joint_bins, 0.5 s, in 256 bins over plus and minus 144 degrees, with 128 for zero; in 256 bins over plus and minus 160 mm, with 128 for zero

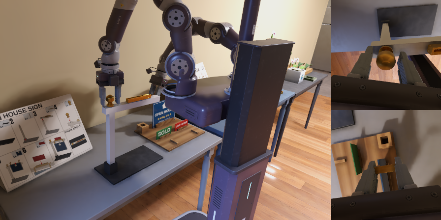R joints -9 61 13 73 39 42 59, 512 -19 201, -10 41 -91, 99 15 -3, 36. L joints 46 9 17 131 -2 23 131, 244 380 348, 0 1 -100, -9 -100 -1, 50. Torso joints 820. Base. Camera -633 802 746, 71 -57 -40, -60 -80 6

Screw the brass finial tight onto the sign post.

128 128 128 128 128 128 128 69 128 128 129 128 128 128 147 0 128 128 128 128
